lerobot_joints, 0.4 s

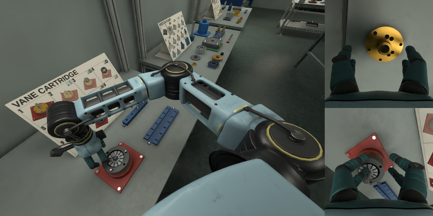R joints 84 11 -91 98 -96 88 -88, 391 43 105, 0 0 -100, 100 -10 0, 46, tips 18 -31 131, 19 31 131, -19 31 131, -19 -32 132. L joints 89 108 -106 107 -95 73 -46, 305 535 48, 1 0 -100, 70 -72 0, 112, tips 18 66 131, 19 -66 132, -19 -66 132, -19 66 131. Torso joints 676. Base. Camera 116 -43 572, 53 -38 -76, -58 -81 0
{"right_j1.pos": 84.2, "right_j2.pos": 11.2, "right_j3.pos": -90.9, "right_j4.pos": 97.5, "right_j5.pos": -95.8, "right_j6.pos": 88.5, "right_j7.pos": -87.8, "right_grip.pos": 41, "right_thumb_x.pos": 18.4, "right_thumb_y.pos": -31.0, "right_thumb_z.pos": 131.0, "right_index_x.pos": 18.6, "right_index_y.pos": 31.0, "right_index_z.pos": 131.3, "right_middle_x.pos": -18.6, "right_middle_y.pos": 30.6, "right_middle_z.pos": 131.0, "right_ring_x.pos": -18.6, "right_ring_y.pos": -32.1, "right_ring_z.pos": 131.6, "left_j1.pos": 88.7, "left_j2.pos": 108.1, "left_j3.pos": -105.8, "left_j4.pos": 107.5, "left_j5.pos": -94.9, "left_j6.pos": 73.2, "left_j7.pos": -45.7, "left_grip.pos": 100, "left_thumb_x.pos": 18.5, "left_thumb_y.pos": 65.6, "left_thumb_z.pos": 131.4, "left_index_x.pos": 18.6, "left_index_y.pos": -66.5, "left_index_z.pos": 131.7, "left_middle_x.pos": -18.6, "left_middle_y.pos": -66.1, "left_middle_z.pos": 131.5, "left_ring_x.pos": -18.6, "left_ring_y.pos": 66.4, "left_ring_z.pos": 131.3, "t1.pos": 675.8, "forward.pos": 0.0, "left.pos": 0.0, "turn_left.pos": 0.0}

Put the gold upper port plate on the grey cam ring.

{"right_j1.pos": 85.5, "right_j2.pos": 11.6, "right_j3.pos": -89.7, "right_j4.pos": 98.5, "right_j5.pos": -94.4, "right_j6.pos": 89.8, "right_j7.pos": -87.2, "right_grip.pos": 41, "right_thumb_x.pos": 18.4, "right_thumb_y.pos": -31.8, "right_thumb_z.pos": 130.8, "right_index_x.pos": 18.6, "right_index_y.pos": 31.1, "right_index_z.pos": 131.0, "right_middle_x.pos": -18.6, "right_middle_y.pos": 30.7, "right_middle_z.pos": 131.4, "right_ring_x.pos": -18.6, "right_ring_y.pos": -31.1, "right_ring_z.pos": 131.5, "left_j1.pos": 88.7, "left_j2.pos": 108.1, "left_j3.pos": -105.9, "left_j4.pos": 107.5, "left_j5.pos": -94.9, "left_j6.pos": 73.1, "left_j7.pos": -45.7, "left_grip.pos": 100, "left_thumb_x.pos": 18.5, "left_thumb_y.pos": 65.7, "left_thumb_z.pos": 131.3, "left_index_x.pos": 18.6, "left_index_y.pos": -67.0, "left_index_z.pos": 131.5, "left_middle_x.pos": -18.6, "left_middle_y.pos": -66.0, "left_middle_z.pos": 131.6, "left_ring_x.pos": -18.6, "left_ring_y.pos": 66.3, "left_ring_z.pos": 131.3, "t1.pos": 675.9, "forward.pos": 0.0, "left.pos": 0.0, "turn_left.pos": 0.0}
